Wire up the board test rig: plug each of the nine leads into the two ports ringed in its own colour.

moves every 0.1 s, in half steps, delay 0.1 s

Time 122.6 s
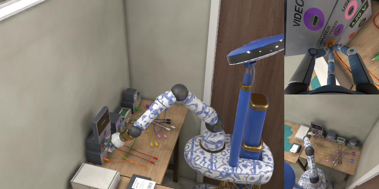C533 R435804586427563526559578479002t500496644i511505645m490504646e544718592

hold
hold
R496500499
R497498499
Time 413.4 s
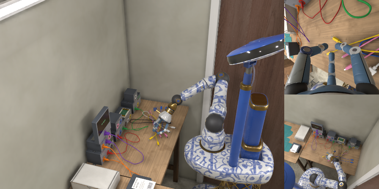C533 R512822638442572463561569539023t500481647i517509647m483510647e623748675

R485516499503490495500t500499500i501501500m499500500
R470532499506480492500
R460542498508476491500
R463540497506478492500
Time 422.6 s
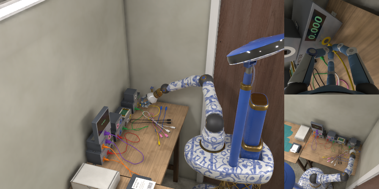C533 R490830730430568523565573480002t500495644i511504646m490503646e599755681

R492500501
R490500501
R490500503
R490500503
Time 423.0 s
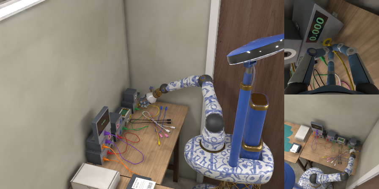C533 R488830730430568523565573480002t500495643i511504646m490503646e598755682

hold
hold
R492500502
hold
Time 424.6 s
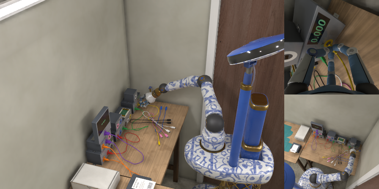C533 R487829731430568523565573480001t500496643i510504645m490504645e597756682

R497502499t500499500i500501500m499501500
R497502499t500498500i501502500
R500502500501502502500t500497500i501502500m499501500
R506504498503502510500t500496501i502501500m499501500
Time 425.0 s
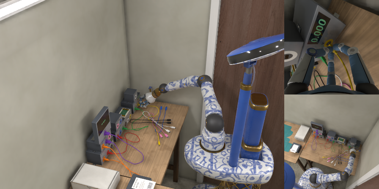C533 R487829731430568523565573480005t500495643i512505646m488505646e597756682

R511506496505500517500t500492501i504503500m496504500
R516508497507500523500t500491502i505504500m495505500
R516508497508500525500t500491503i503503501
R515508495507500523500t500494502i501502501m498502501
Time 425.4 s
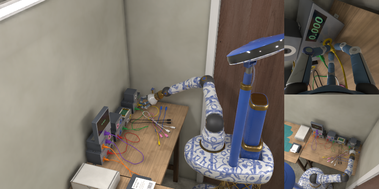C533 R489831730423558526555582483017t500487644i516508646m484508646e601757682

R515508495507502523500t500499502i498500501m502500501
R513508496507502523500i496498500m503499501
R513506496507500523500t500499500i499500500m501500500
R510504499505500515500t500509496i488494494m511494494
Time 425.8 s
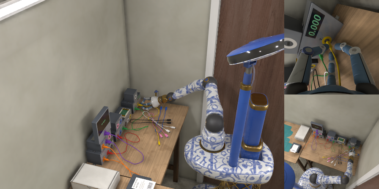C533 R492832729415543529541590487018t500484647i515508647m485509647e606760683

R504502499t500501500i498499500m502499500
Rt500508497i491495495m509495495
Rt500498502i503502503m497502503
Rt500502501i499499502m501499502
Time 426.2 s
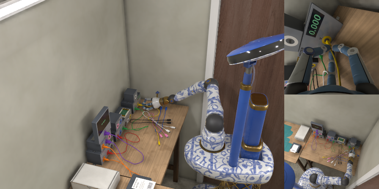C533 R492832729413538530537592489005t500489645i508505644m491505644e609763683

Rt500501502
Rt500503501i497498501m503498501
Rt500504500i496497500m505497500
Rt500505500i495497500m505497500
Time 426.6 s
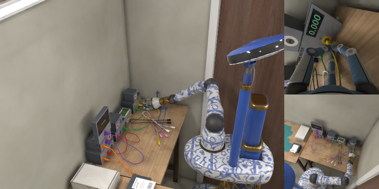C533 R493832729413538530537592489004t500490647i508505647m491505647e609764683

Rt500506500i495497500m505497500
R498500501t500506499i494497499m502499499
Rt500503498
Rt500518490i480488486m522487486
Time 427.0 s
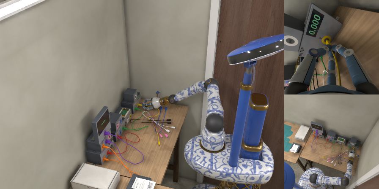C533 R493832729413538530537592489002t500492649i506504648m491505649e609763683

Rt500529479i467480468m536479468
Rt500534475i462477460m541477460
Ri465480463m539478462
Ri465479462m539478461
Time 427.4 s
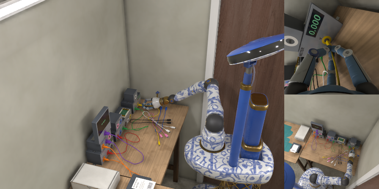C533 R492832729413538530537592489000t500494647i503502646m494503647e609764683

Rt500533475i465479462m538478461
Rt500533474i464478460m539478460
Rt500534473i463478458m539478458
R498498501i462478457m540477457
R496496501t500535472i462477456m540477456
R490496503t500535471i461477455m540477455
R486498502
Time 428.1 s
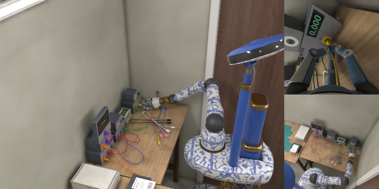C533 R492832729413539530537592489000t500494647i504503646m494503647e609763683

R482500504
R479500507
R477500507
R473498508e487516504
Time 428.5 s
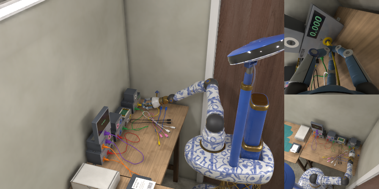C533 R491831730413539530537592489000t500495646i504504646m494504647e608764683

R473498507e489516504
R471498507t500533473e482512504
R471498509m541476456e480504502
hold
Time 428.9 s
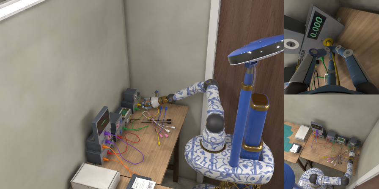C533 R490831730413539530537592488000t500496646i503504646m494504646e608765684

hold
hold
R478498505t500529477i465477461m538477462
R486500502t500514489i480486481m523486481
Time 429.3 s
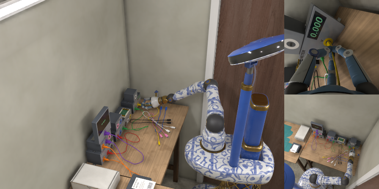C533 R490831730413539530537592488000t500496646i503504646m494504646e608765684

R488498502t500495499i502499497m501499497
R490498501t500488501i511504500m492504500
R492498501t500487502i512505501m492505501
R500496500t500488503i511504501m491506502
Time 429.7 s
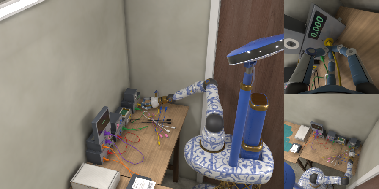C533 R490831730413539530537592489005t500489645i509506645m492505644e608764684

R508484498t500496501i505502501m492505503
R513470496t500498500i503502500m496502501
R515458495t500498499
R513450496t500498500i501501500
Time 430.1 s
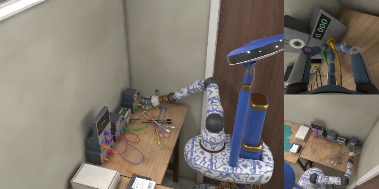C533 R491827729413538530537592489022t500481647i516509646m483510647e609761683

R513440496t500499500
R517438493500498500500t500497500i503501500m498501500
R526446481507496502500
R538458467515490501500t500498500i502501500e550476480
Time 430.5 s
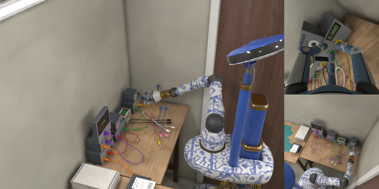C533 R495815728413538530537592489026t500479646i518510646m482510647e614754680

R544470440527480500500m499501500e564484478
R549476417539470496500e574492474
R546482399544462494500e578502473
R542490394542456495500e562494472
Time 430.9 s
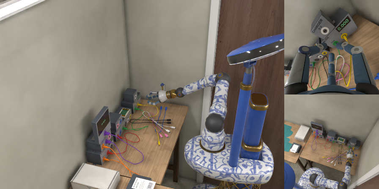C533 R504809714409534524538591515029t500478647i519511646m481511647e625748675

R537496400540452494500e526460469
R532500404536450495500
R529502413534446494500
R529504426529444491500
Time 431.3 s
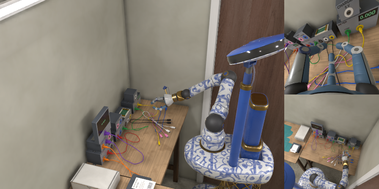C533 R512807694406534503531580551029t500478647i519511646m481511647e632741668

R525504433526444490500
R522502438525444488500
R521502447523444486500
R518504452520442485500
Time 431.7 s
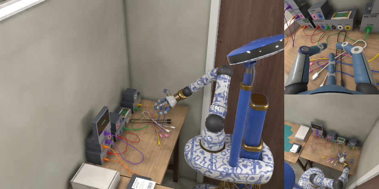C533 R517808679414544475512566574029t500478647i519511646m481511647e623728662

R514504460520440485500
R512504465520442483500
R511504467519444481500
R509504470519444479500
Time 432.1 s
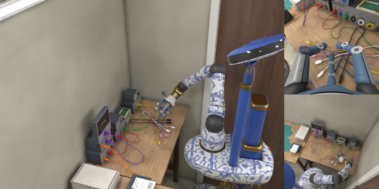C533 R521809670435558451487555583029t500478647i519511646m481511647e611722661

R507506475518444477500
R505506477517444476500
R504506480517446474500e433504500
R503508482518446471500e433508500
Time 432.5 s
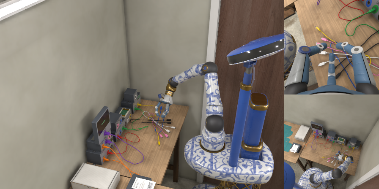C533 R524811665467573440463549579029t500478647i519511646m481511647e598720660

R501510485518448471500
R500512487516448470500
R502516487512450467500
R502520487512452467500
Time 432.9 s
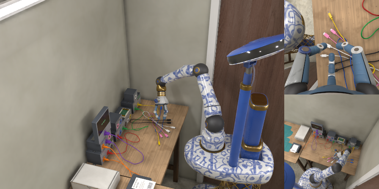C533 R525813662501582442448549570029t500478647i519511646m481511647e584722660

R502522487509456468500
R503522489507462470500
R503524491505472477500
R504524492505482482500
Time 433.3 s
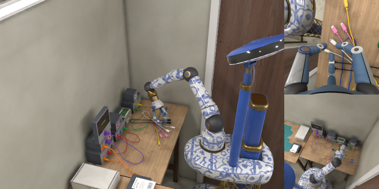C533 R527818660539580455440559554029t500478647i519511646m481511647e569728660

R505522494503490489500
R503520495500494494500
R503512497
hold
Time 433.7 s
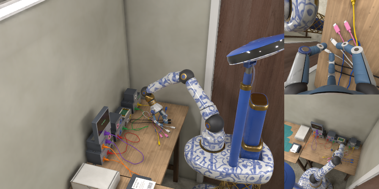C533 R528822659548577459441563550029t500478647i519511646m481511647e563732660

hold
R500500500
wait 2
R510516493
R519530488502500499500
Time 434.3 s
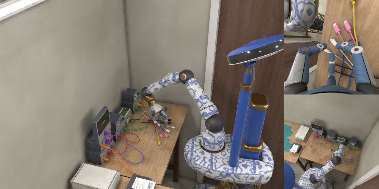C533 R528822659548577459441563550029t500478647i519511646m481511647e563732660

R524538484e511502507
R522536485501498502500
R517530488501498502500
R508522493
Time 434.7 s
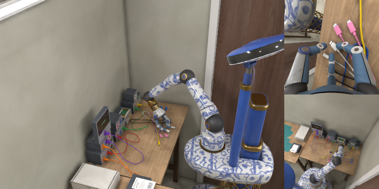C533 R533830656548578459441563550029t500478647i519511646m481511647e564733661

R503518497
R500514500
hold
hold
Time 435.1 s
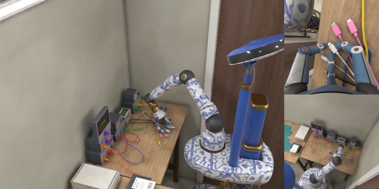C533 R533833656548578460441563550027t500478647i519509646m481509646e564734662

Ri500502501m499503501
Ri501503501
Rt500503500i498501501m502501501
Rt500505500i496500501m504500501
R502502499t500505500
Rt500505500i496499500m505499500
Rt500505500i495499500m505499500
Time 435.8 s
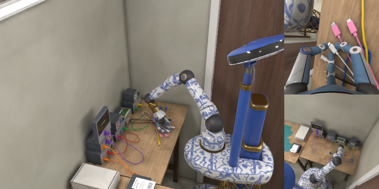C533 R533833656548578460441563550021t500482647i516508646m484508646e564734662

Rt500505500i495499500m505499500
Rt500505500i500501500m500501500
Rt500505500
Rt500505500
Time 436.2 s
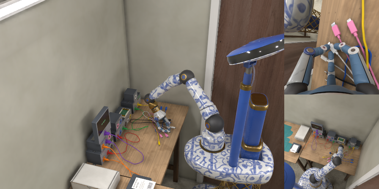C533 R533833656548578460441563550014t500488647i515507647m486506647e564734662

Rt500505500
Rt500505500
Rt500505500
Rt500505500
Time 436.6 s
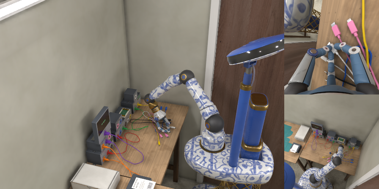C533 R533834655548578460441563550011t500493647i515507646m485507646e564734662

Rt500502500i499501500m501501500
Rt500504498i494498498m506498498
Rt500506496i491496496m509496496
hold
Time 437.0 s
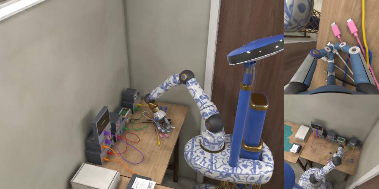C533 R533833655548578460441563550009t500496647i515507646m485507647e564734662

Rt500506497i491496496m509496496
R500502500t500505497i490496495m510496495
Rt500506497i489495495m511495495
R500504500t500503498i492497497m507498497
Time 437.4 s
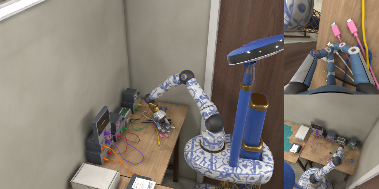C533 R533833655548578460441563550005t500499645i514507646m487506646e564734662

hold
hold
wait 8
R500500500
R500494500
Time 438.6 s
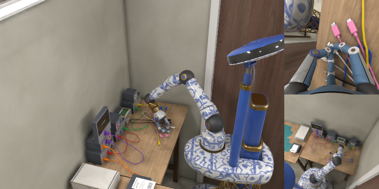C533 R533834656548578460441563550005t500498645i514506646m487505646e563734662

R499486503t500504498m508498496
R497476503t500504498i491497496m509497496
R495472504
R495470506i492497496m509497496
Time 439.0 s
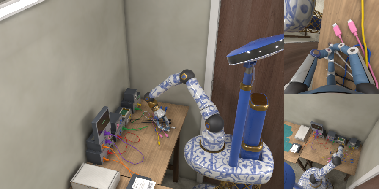C533 R533830656548578460441563550002t500501644i512505646m487505646e564733661

R495476506t500504498i491497496m510496495
R497482503m511496495
R498490501i491498496
R500494500
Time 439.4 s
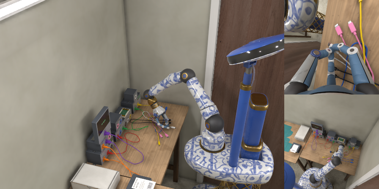C533 R532826657548578460441563550002t500502644i512503645m488505646e565731660

hold
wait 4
R500502500t500501499i494500497m507498496
R500500500t500498501i498502499m503500499
hold
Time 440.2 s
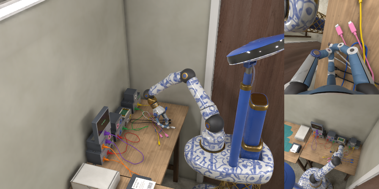C533 R532825657548578460441563550002t500501644i512504645m488506646e565731660

hold
Ri497501499
Rt500496502i497501501m503499501
hold
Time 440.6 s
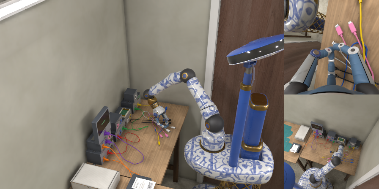C533 R532825657548578460441563550002t500500645i513505645m488506646e565731659

R499500503t500488502i498501501m501500500
R498498507497506499500t500484501i503503500m496503499
R495498512494512495500t500482500i508505500m492506499
R493498513494514495500i508505500
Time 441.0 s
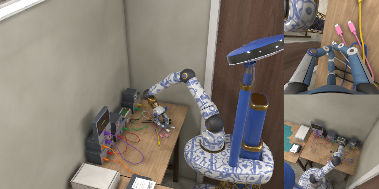C533 R532825657548578459442563551008t500490647i512506647m489506647e565731660

R495500512496512495500
R496498508497510497500
hold
hold
